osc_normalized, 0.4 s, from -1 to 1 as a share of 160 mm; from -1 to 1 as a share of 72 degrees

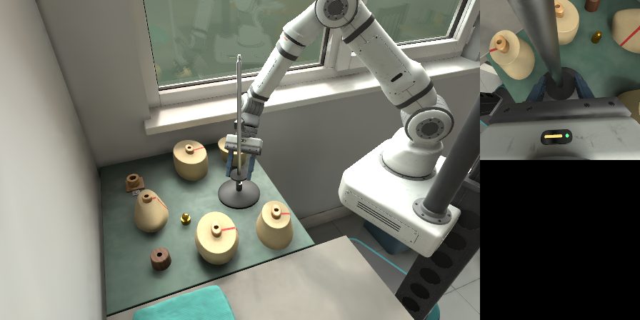R 396 398 87, -37 56 -74, 83 56 0, 56. Base. Camera -158 886 721, 59 -53 -61, -66 -75 0

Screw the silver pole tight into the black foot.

[0.008, 0.004, -0.006, -0.003, -0.005, -0.157, 0.17, 0.000, 0.000, 0.000]
